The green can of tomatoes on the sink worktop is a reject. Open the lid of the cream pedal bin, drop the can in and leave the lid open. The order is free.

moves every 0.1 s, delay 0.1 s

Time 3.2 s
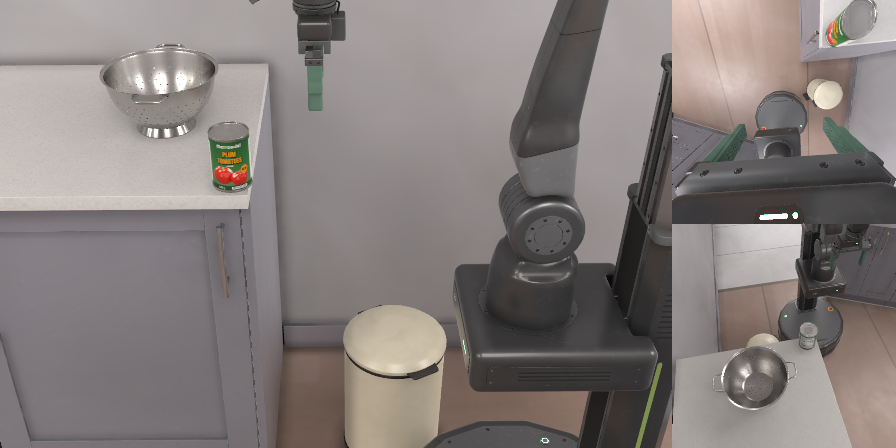C534 R494641550500600500498500600110e585579536

hold
R500502500
R500509500e500509500
R500517500e500518500
R501523500e500522500
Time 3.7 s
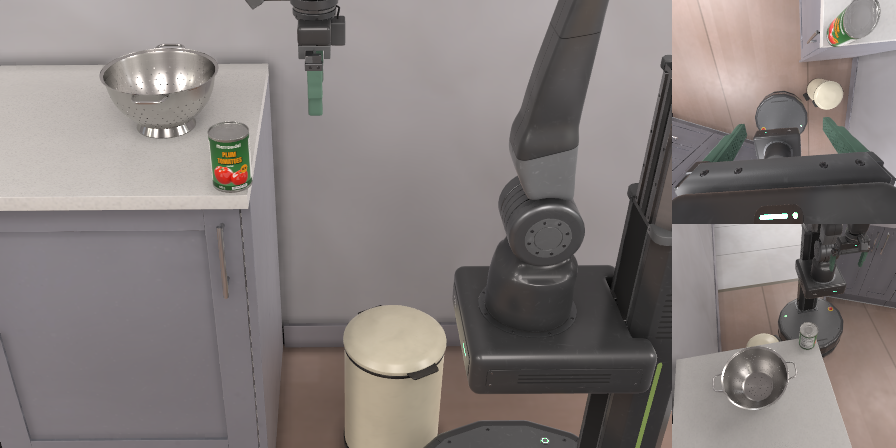C534 R494644550500600500498500600110e585581536

R500526500e500521500
R500524500e500521500
R501521500e500521500
R501519499e501521500
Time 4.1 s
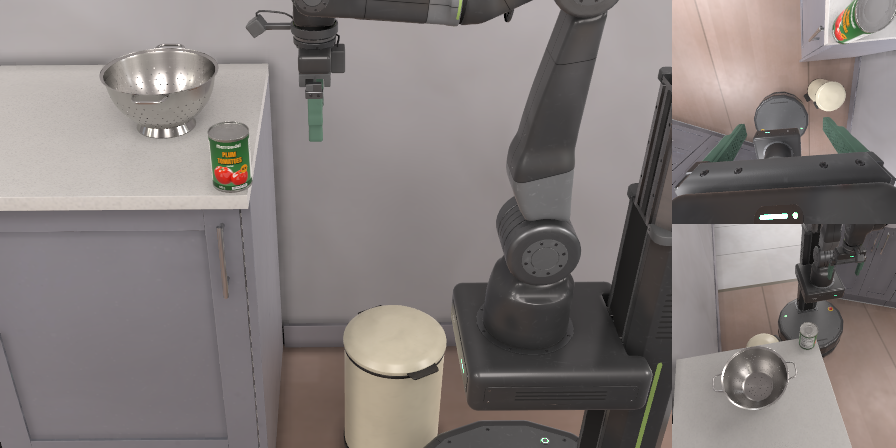C534 R494655551500600500498500600110e585590536

R501517499e500521500
R500511500e500518500
hold
hold
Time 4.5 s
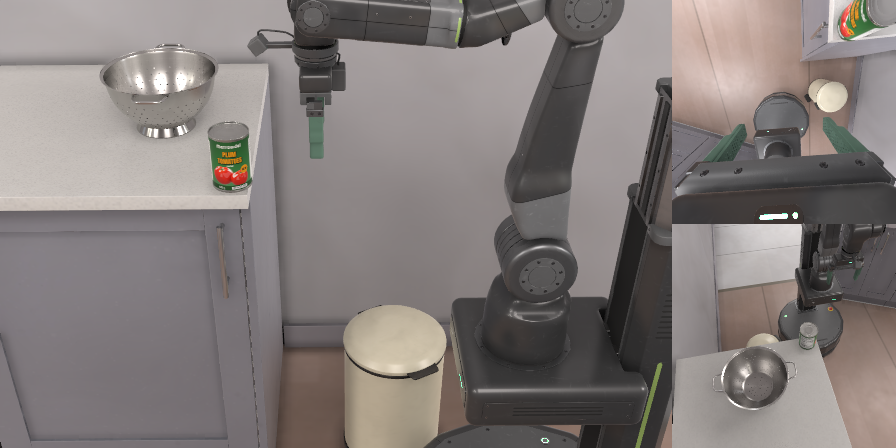C534 R494661550500600500498500600110e585600536

hold
hold
hold
R502504501500500500460
R505510503501500499460
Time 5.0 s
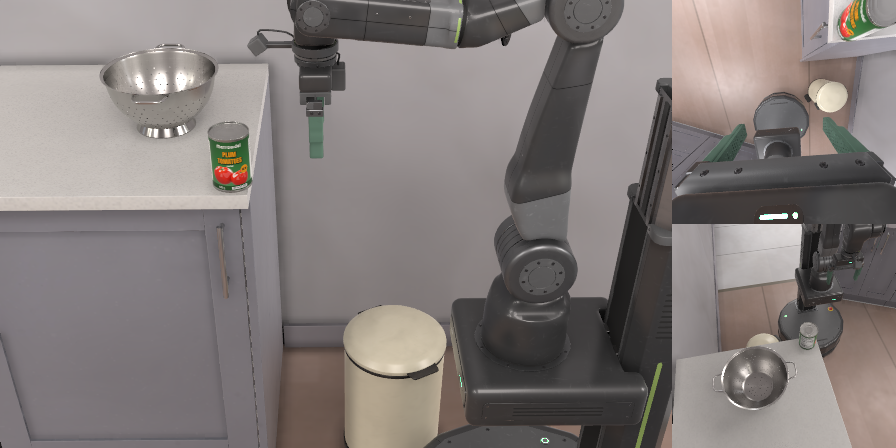C534 R494661550500600500498500600110e585599536

R509519506502500498460
R513527510503500497500
R516536515504499497460
R518542518505498498460
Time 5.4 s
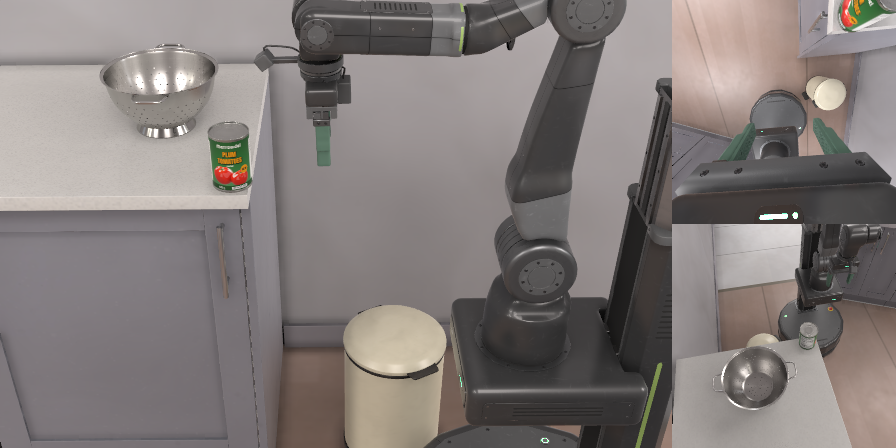C534 R498669553503600503498497600072e586599536

R519545520506498499460
R518545522506497499460
R517545523507496499471
R516544524507495499500
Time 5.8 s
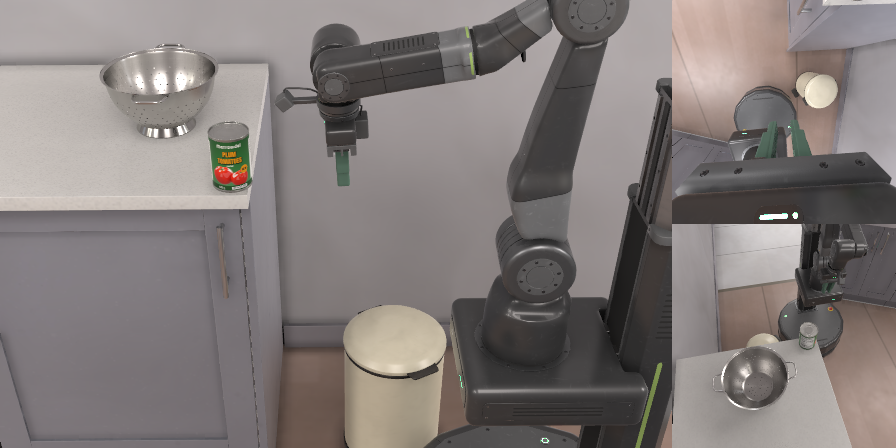C534 R506691564505599512494488599000e586599536

R516544525506494500500
R515544526506494500500
R515543527505493499500
R514543527504492499500
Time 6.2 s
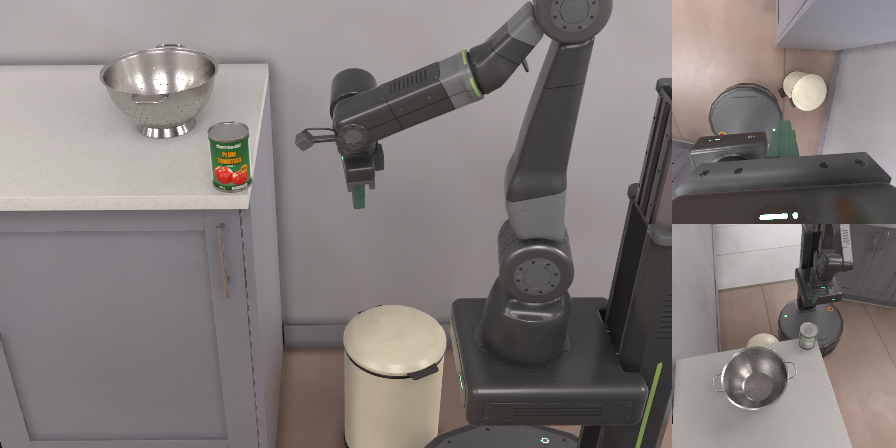C534 R513710575504598521485480597000e578599537

R514544526503493500500
R514544525502493500500
R514544525501493500500
R514544525500493500500
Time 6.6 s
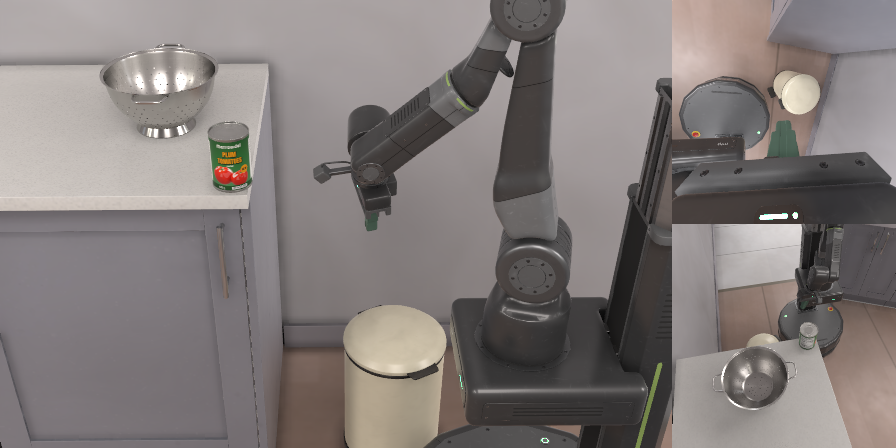C534 R518727585503597525475477594000e567600541

R514544524498494502500
R514545523496495503500
R515545521495496504500
R516545520494497505500
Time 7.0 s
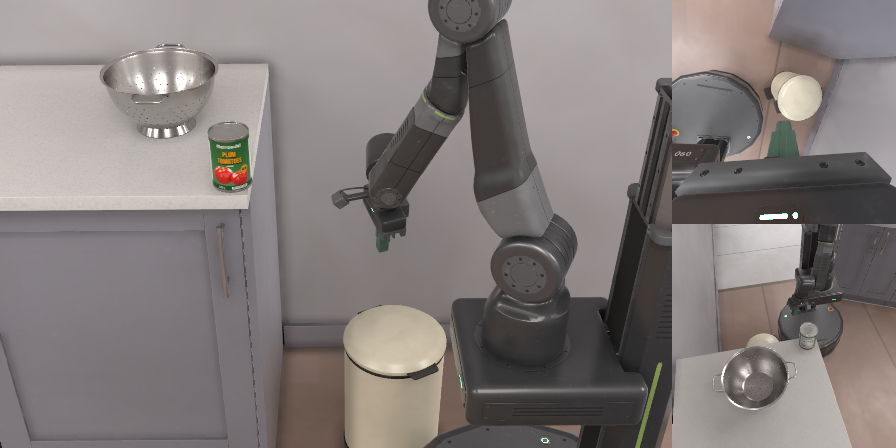C534 R524747596499598521467480592000e549607555

R516545518493499507500
R517545516493500508500
R518545514493501510500
R519545512492503511500
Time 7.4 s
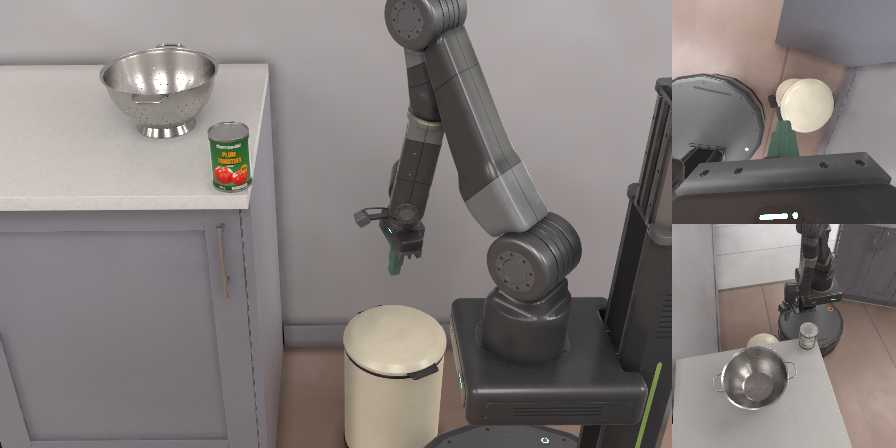C534 R531768604489599510466486593000e537620581

R520544510492505512500
R520544507493506513500
R520544505494507514500
R521542502495509514500
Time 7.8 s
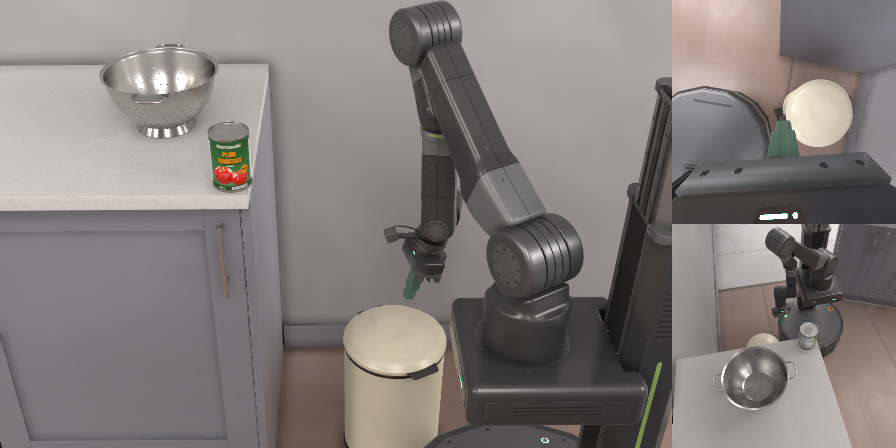C534 R539788609472596499474493596000e542642612

R521540500496510514500
R520539499496511514500
R520538498497512513500
R521536496498512513500
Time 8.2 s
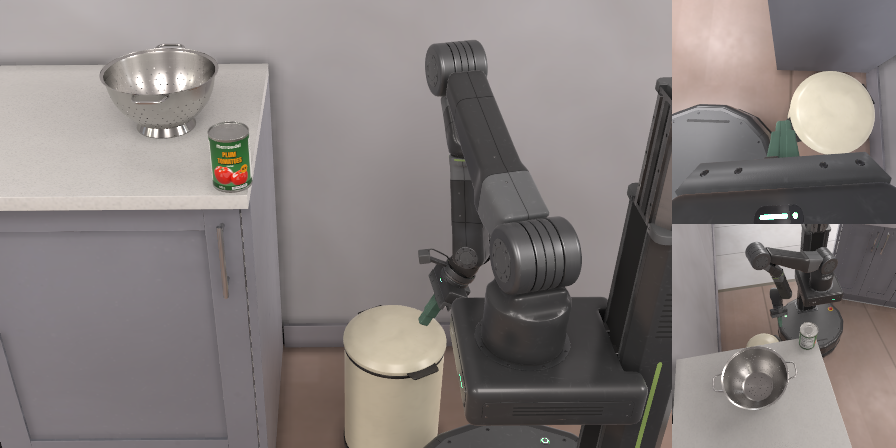C534 R549809610450586498492497600000e567676639

R520535495499513512500
R519535494499513511500
R516532494500511509500
R513527495500510507500
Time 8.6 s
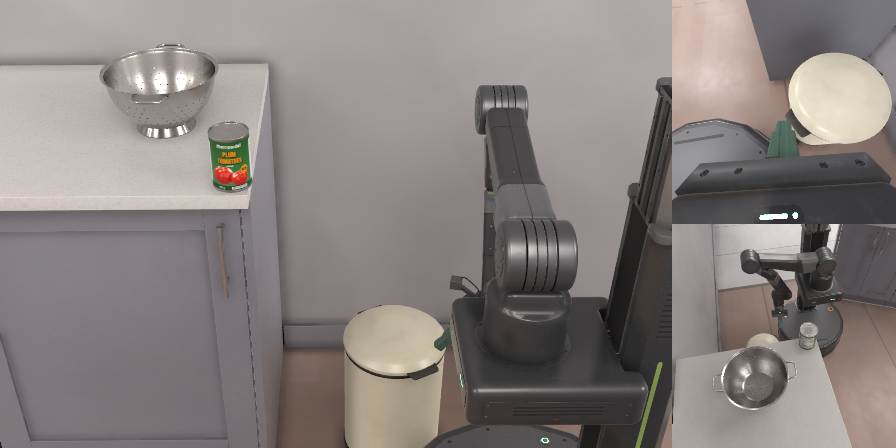C534 R557823608437577506509500600000e587696644

R509521497500507505500
R505516499501504503500
R502511500501503501500
R501507500501502501500
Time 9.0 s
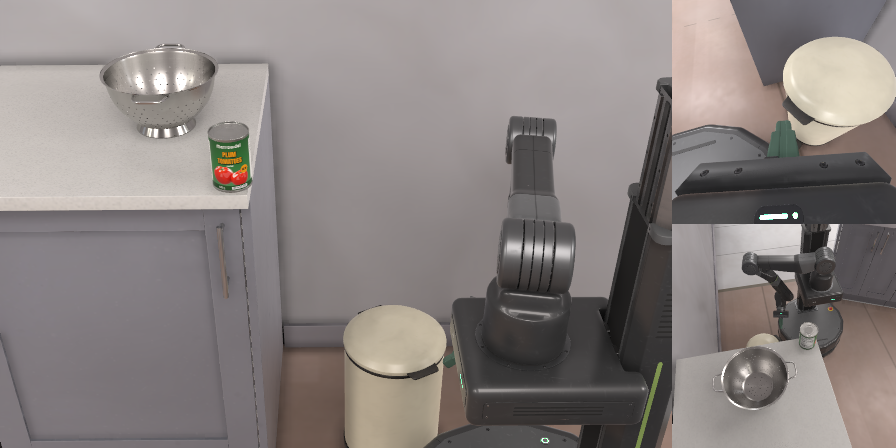C534 R561833607431571514520501598000e601713643

R500503500
hold
hold
hold
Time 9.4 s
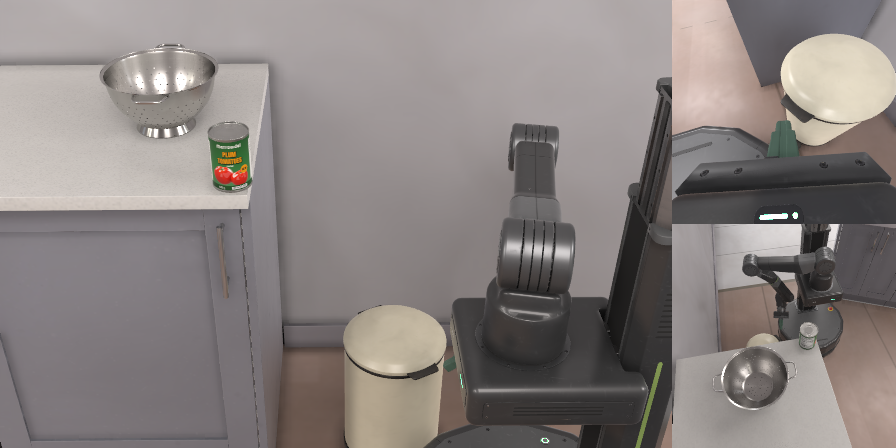C534 R562834607431571515522500598000e602715643

hold
R499505498
R498511496
R496520495500501501500
R495528495501502501500
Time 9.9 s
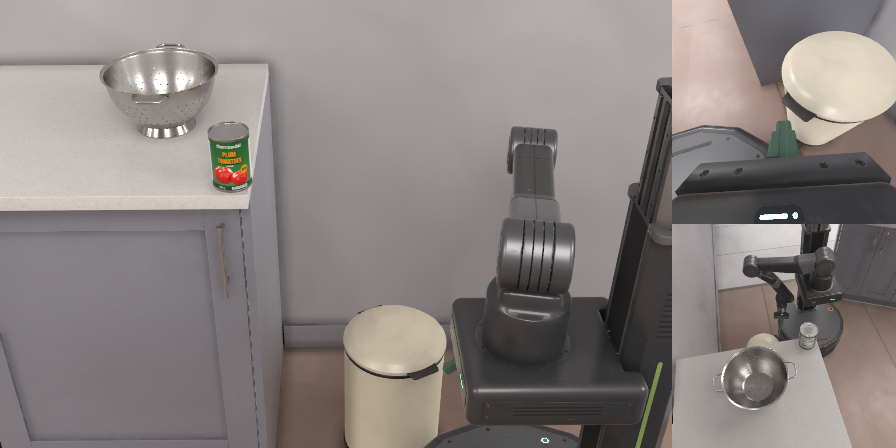C534 R561837606431571515522500598000e602717642

R494530497501502501500
R493528500501503502500
R492524504501504502500
R491520506501503502500
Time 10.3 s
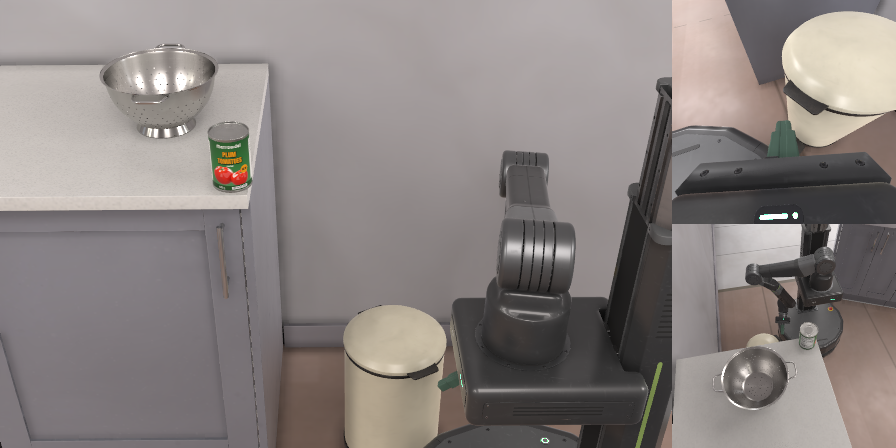C534 R558851605429568519526500597000e597734640

R490516508500503502500
R489511510500503502500
R490505511
R491499511
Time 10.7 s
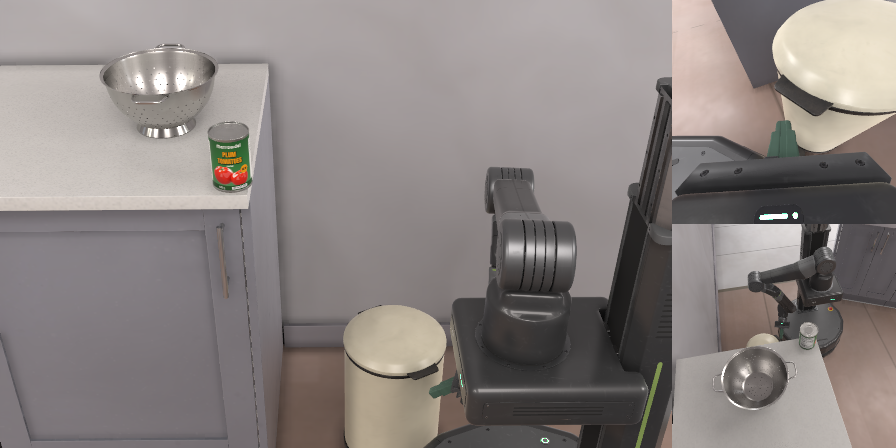C534 R554857609428566522530500596000e589739640

R493492508
R495488505
R497486502
R498485501500499500500
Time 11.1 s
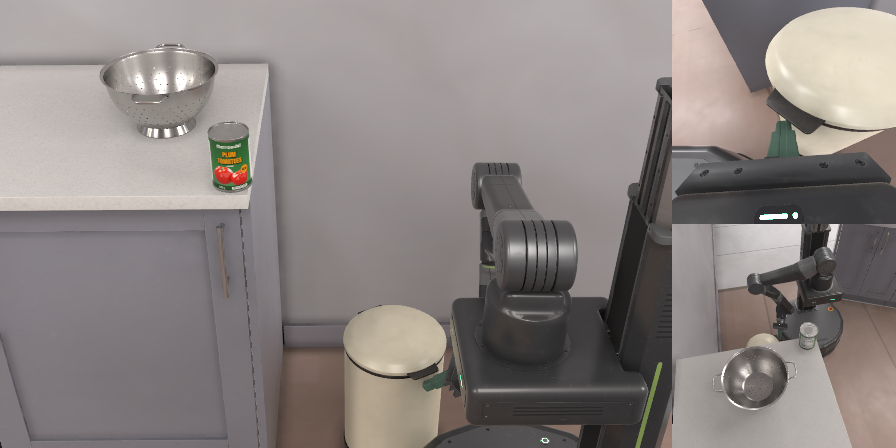C534 R551854612428566522530500595000e584735641

R499482502
R498479503500501501500
R497475505
R496472507501502500500
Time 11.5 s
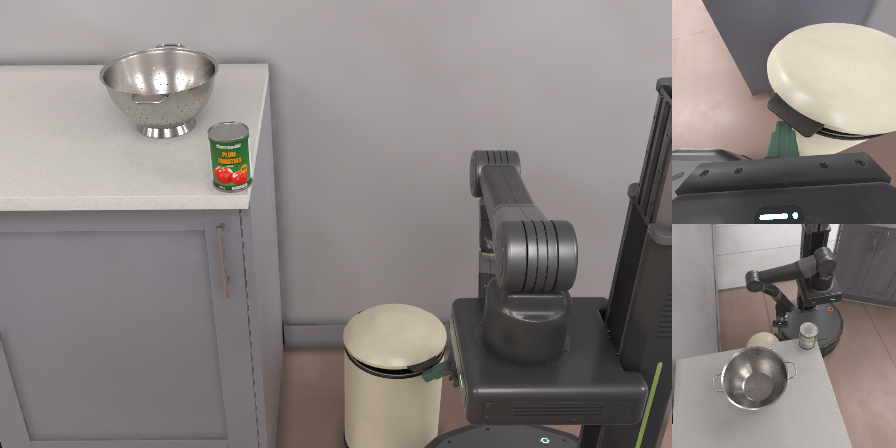C534 R551845613428566522530501595000e583726643

R495469510501503500500
R493465512500503500500
R492461515500503499500
R490459518500503499500
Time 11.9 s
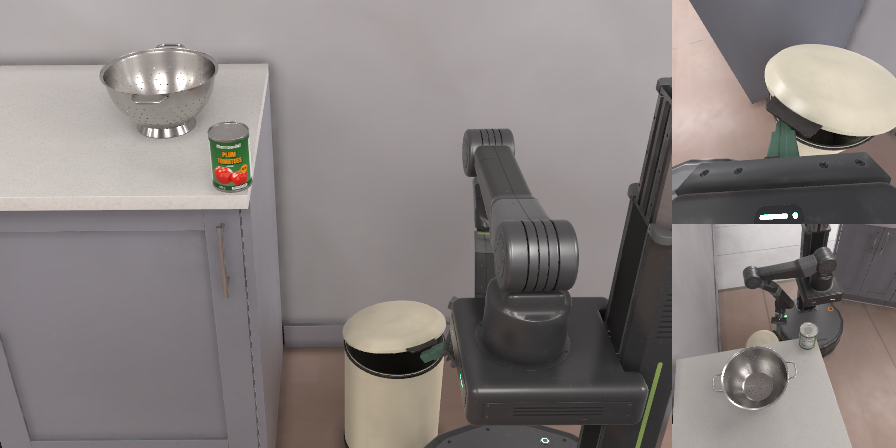C534 R549833616429566525534501594000e578715644

R487458522500504500500
R486459526500505500500
R484461529500506500500
R482463532501506500500
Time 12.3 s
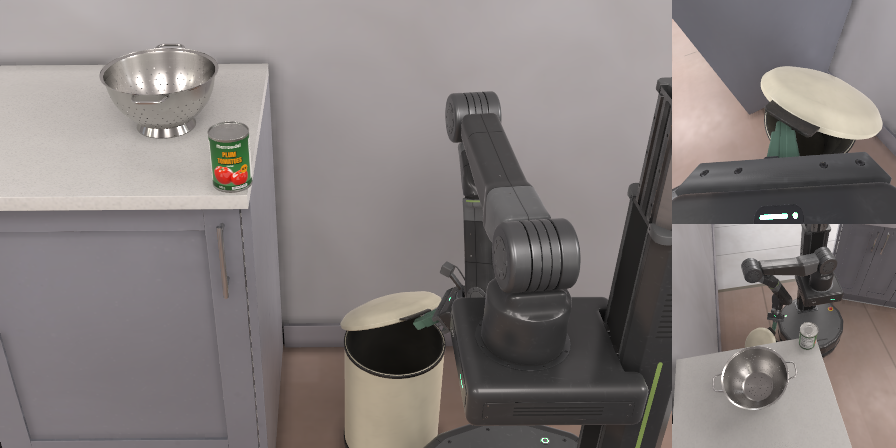C534 R545815624431567529539501592000e568694643

R480466535501507500500
R479469537501508500500
R479472539501509501500
R479475539501510501500
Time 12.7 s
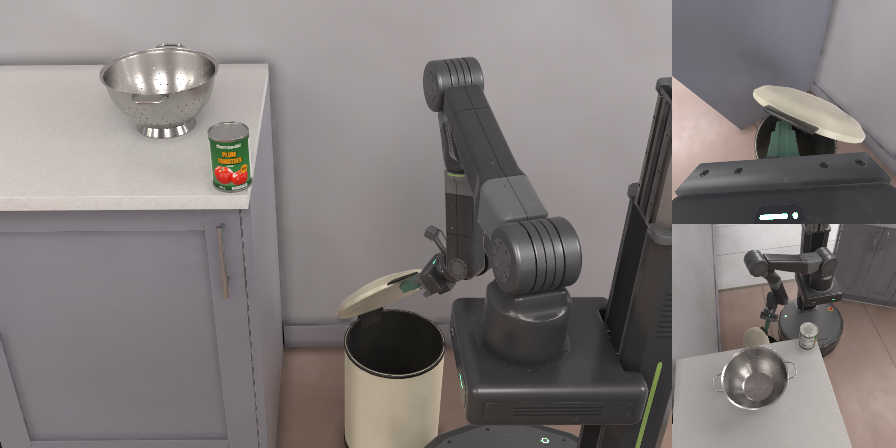C534 R536800639435567537549500587000e556674635

R480480538501510501500
R481484536502509501500
R484489532502508501500
R486493528501507501500
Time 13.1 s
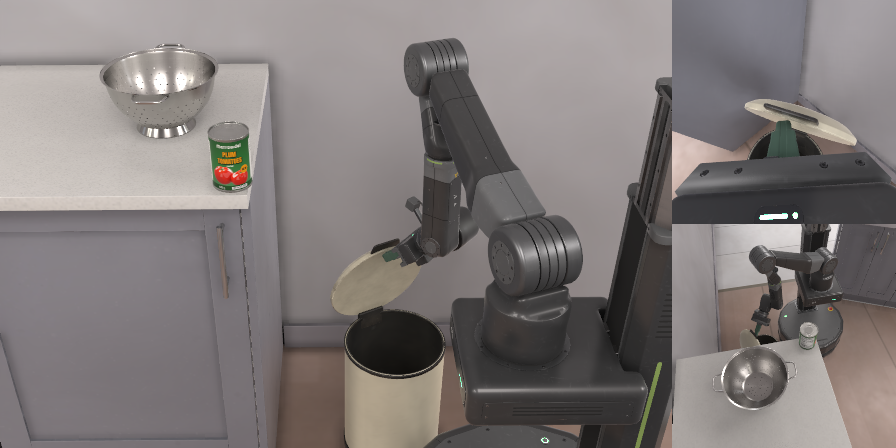C534 R527791655440565547561499579000e547663628

R487495525501506501500
R489496521501506500500
R491498516501505500500
R494499511501503500500
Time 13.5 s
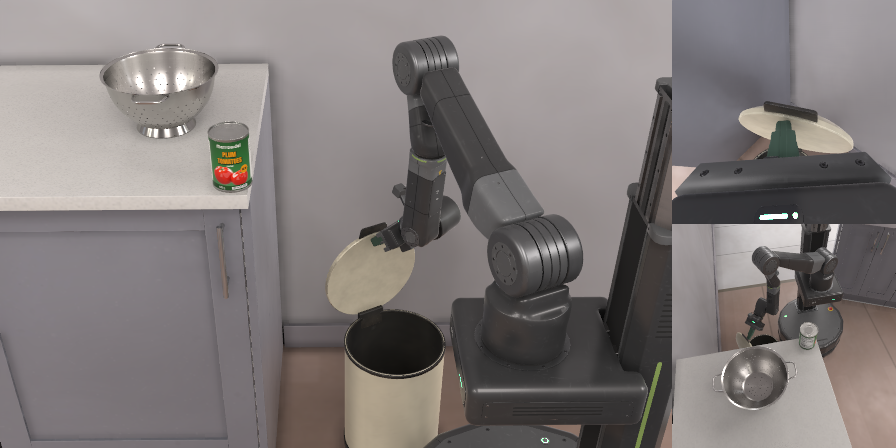C534 R521789666444564553569499573000e542661625

R497500506
hold
hold
hold
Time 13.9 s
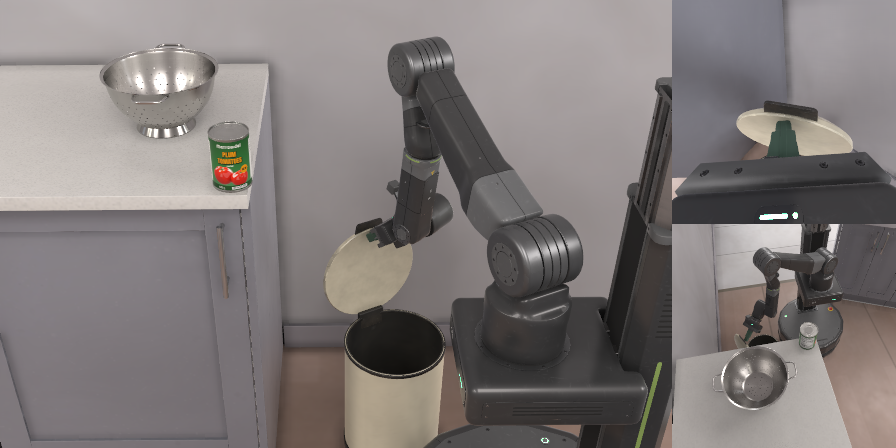C534 R519789670446564555571499571000e540661624

hold
hold
R501499499
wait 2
R500499499
hold
R500498499
R502495497
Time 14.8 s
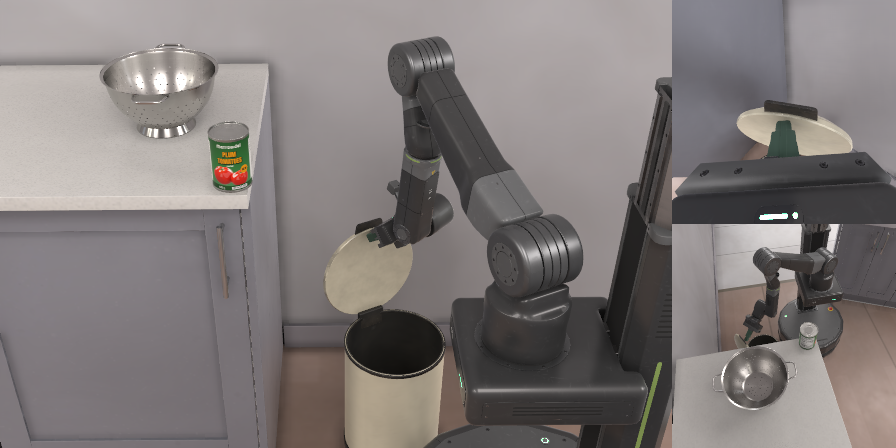C534 R519789669446563555571499571000e540661624

R503491493499500499500
R504482487498500497500
R503473481498500497500
R501465475498499496500
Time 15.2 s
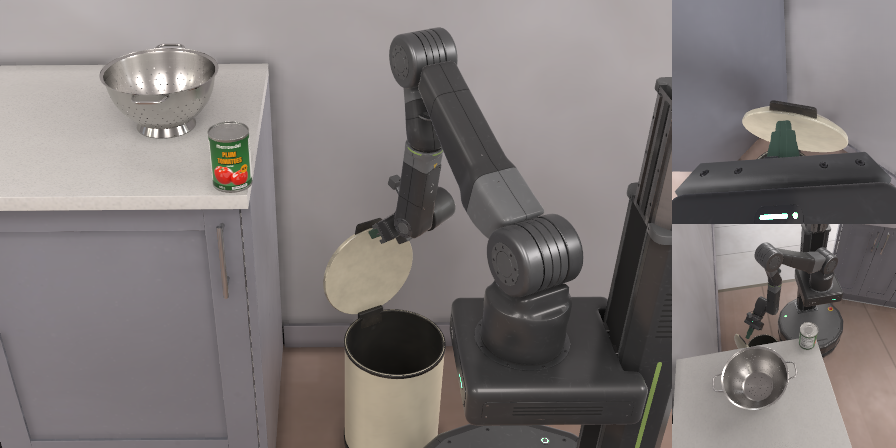C534 R521783665448566554570498571000e541656622

R498460472497498495540
R493457471497497495540
R490456471498497495540
R487456471499497495540
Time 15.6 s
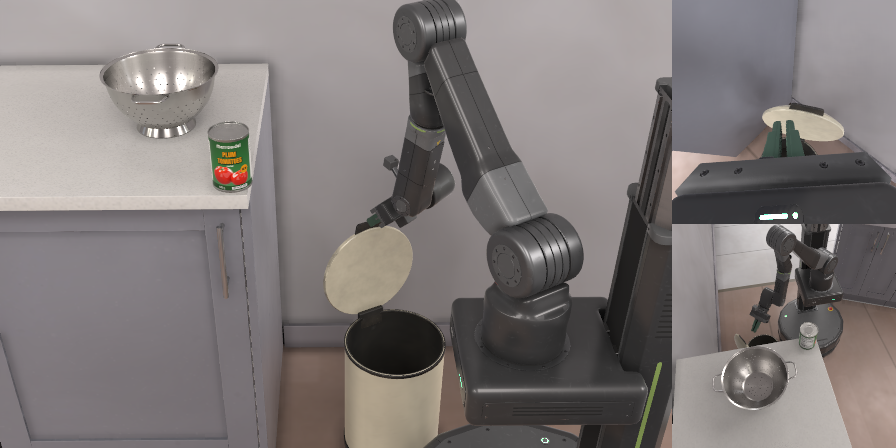C534 R519765653451571550568496573017e542637607

R485457471499496496540
R483458471499496497540
R483458471499496497540
R481458472499495497524
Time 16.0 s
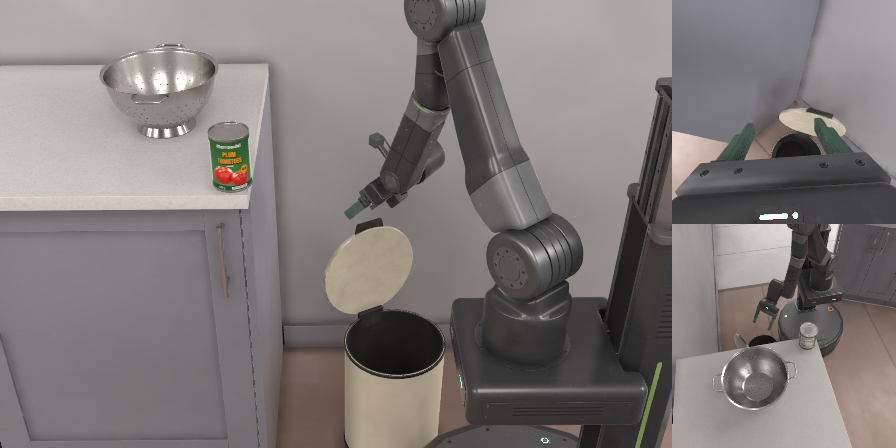C534 R513747641453575547564492577096e545618584

R480458472500495498500
R479458471500495499500
R479458470499495500500
R479459471499495500500
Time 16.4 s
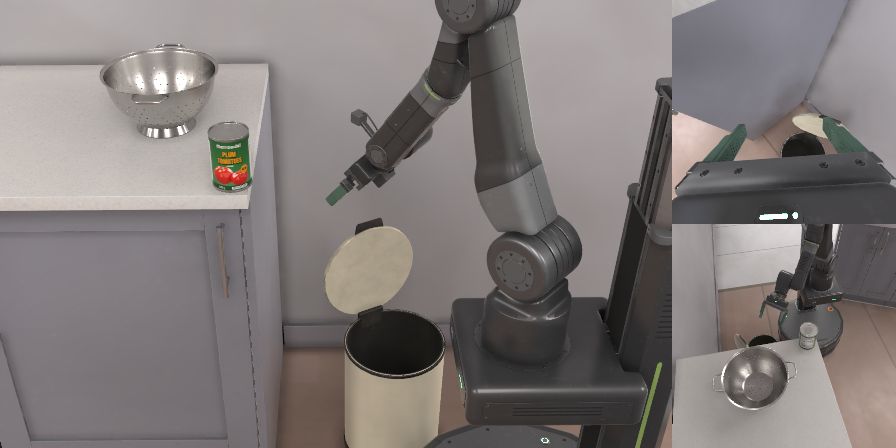C534 R504728628451576543557491581110e555606562

R478459470499495501500
R477459469499495502500
R477459469499494502500
R477459470499493503500
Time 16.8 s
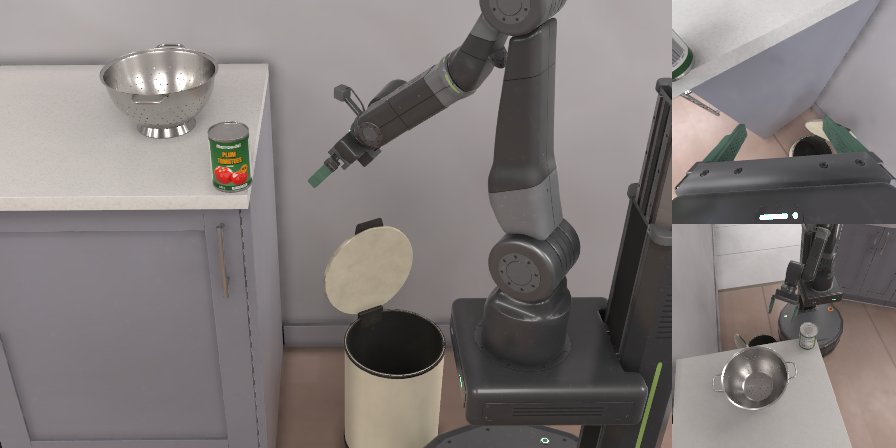C534 R496710615447576538551493585110e569601546

R477459470498493503500
R476459470498493503500
R475459471499493504500
R474460472499493505500
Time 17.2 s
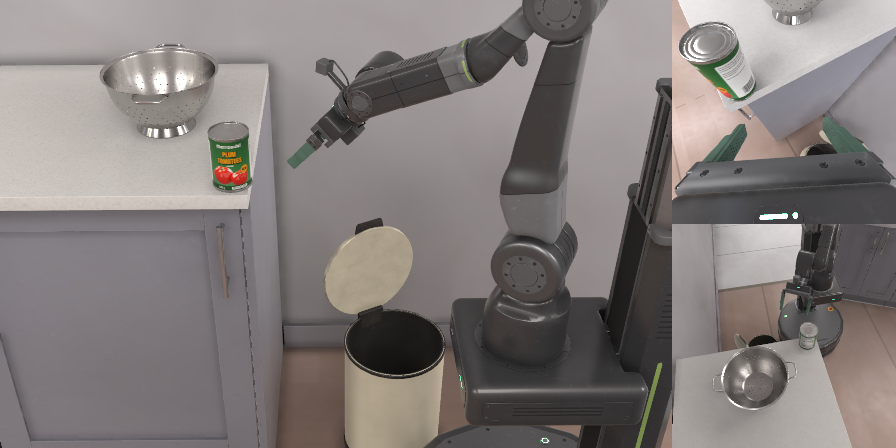C534 R484690600439574530541497591110e584599536

R473462473500492505500
R472468478500493505500
R474476484501494504500
R478486491501496503500
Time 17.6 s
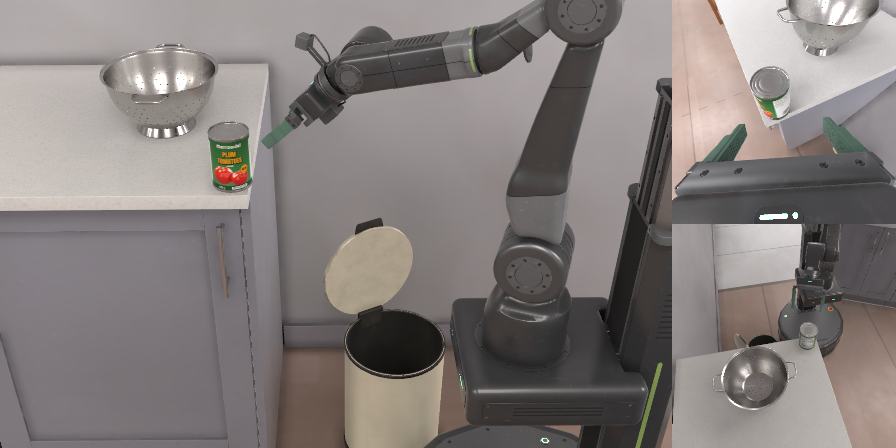C534 R473675591432570523532500595110e587599535

R483493495500498502500
R488497499500499501500
R492500500
hold
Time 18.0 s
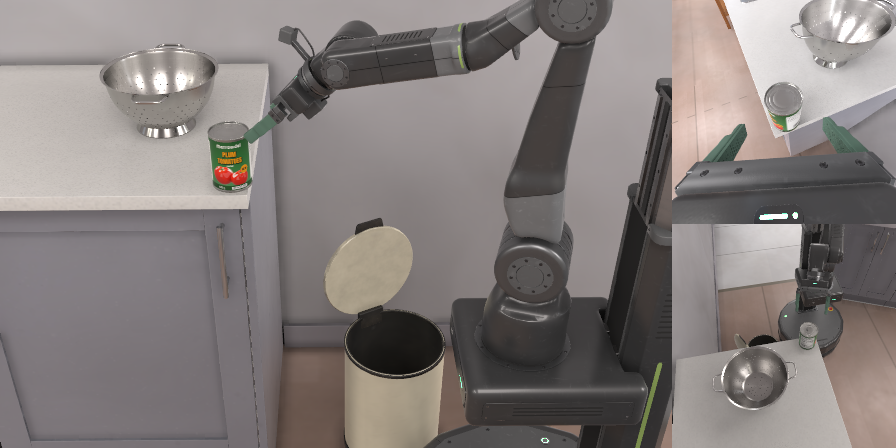C534 R467674589430568522530500595110e583599536

R499500500
hold
hold
R497503502
R493508504
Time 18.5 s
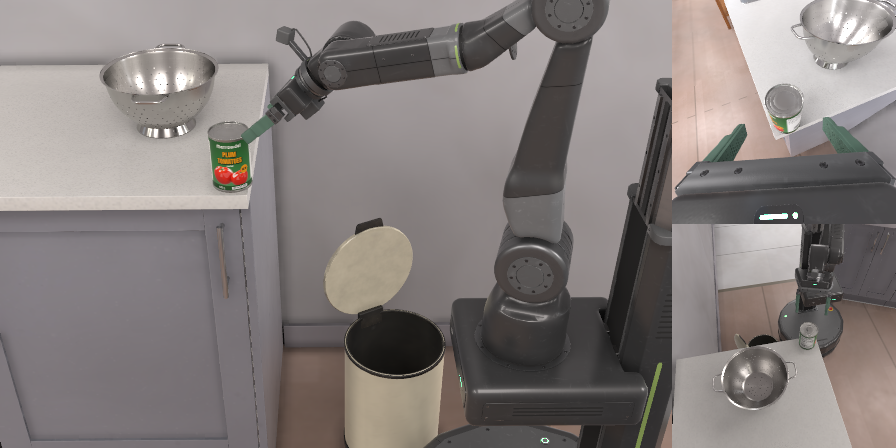C534 R466674590430568522530500595110e582599537

R485515506
R479521508
R476525509
R476524509
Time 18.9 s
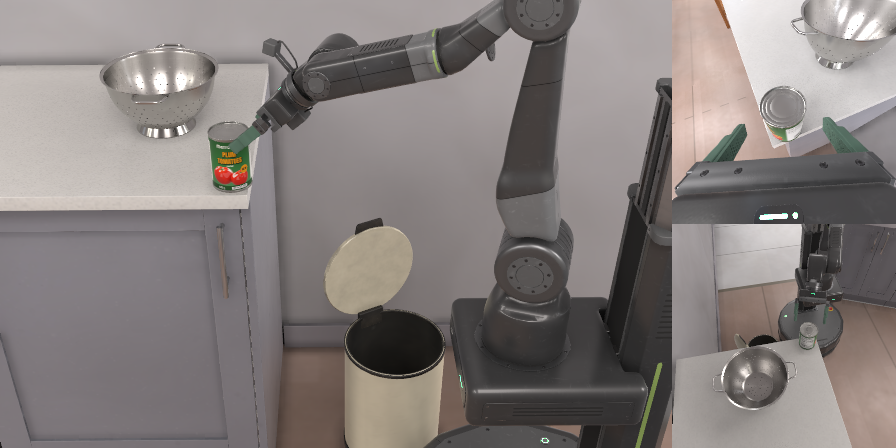C534 R459682593431568522530500595110e574600539

R478521507
R482518506500500500460
R487513504500500500460
R491508503500500500460
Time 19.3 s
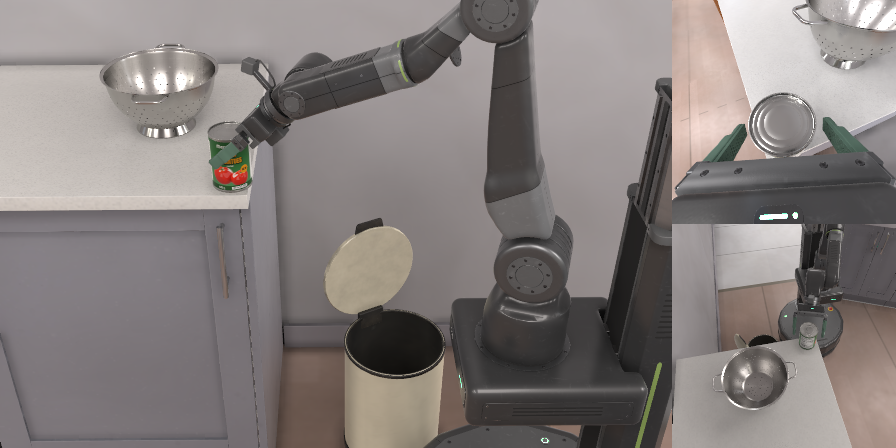C534 R450691596431569522530500595110e560602543

R496504501
R500501500500500501460
R501499499500500501460
R501499499500500500490
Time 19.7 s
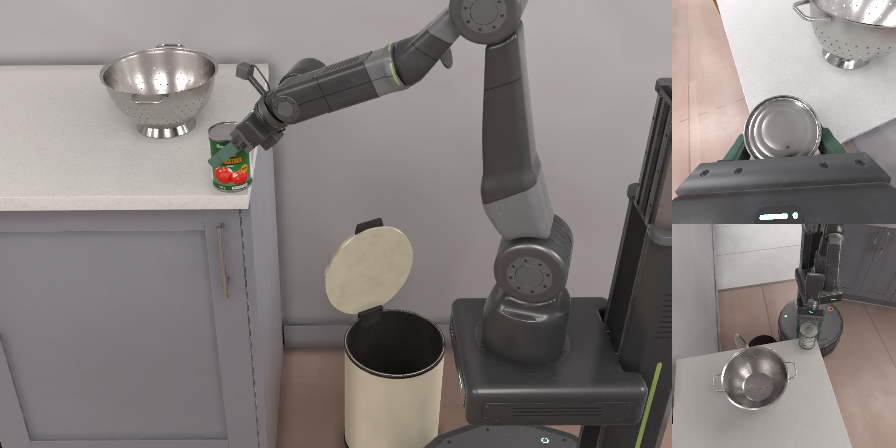C534 R448692596430568522530500595074e557603545

R501499499500500500490
R501499499500500500490
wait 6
R502494500500500501500
R504488500501500502500
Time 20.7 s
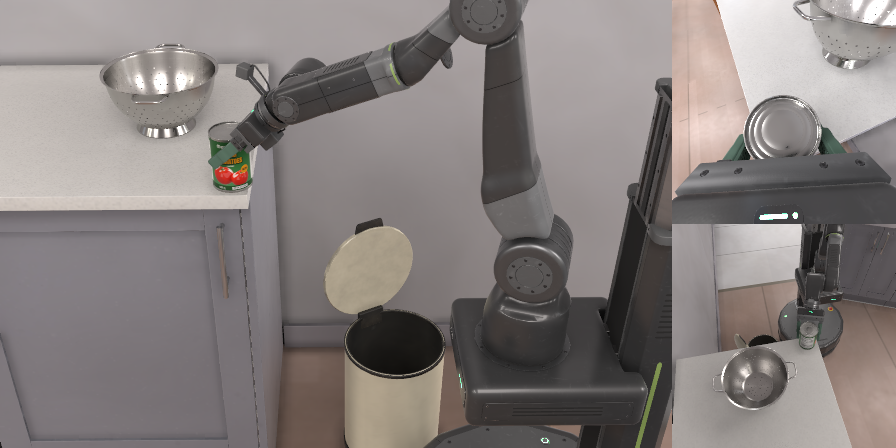C534 R448693596431569522530500595074e557603545

R510478501502501504500
R519473504502502504500
R533478509501504503500
R544489514500506501500
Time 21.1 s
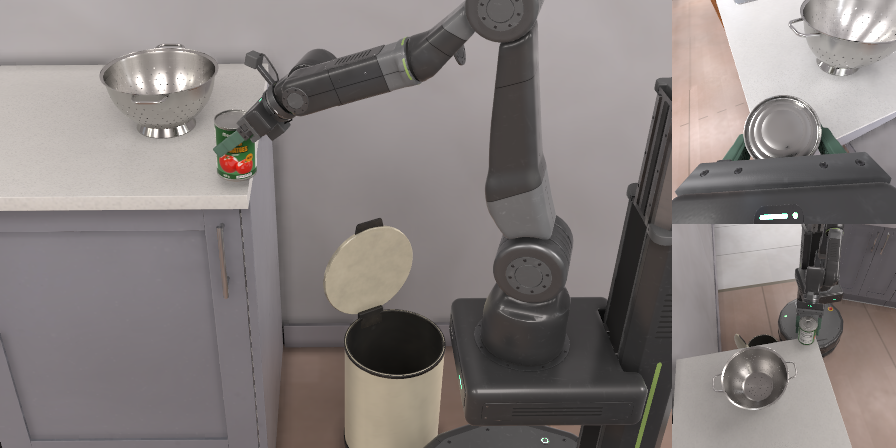C534 R452685597428565524532500595074e564601543

R548503518499507499500
R548515520498508497500
R545525520498509495500
R542531520497509494500
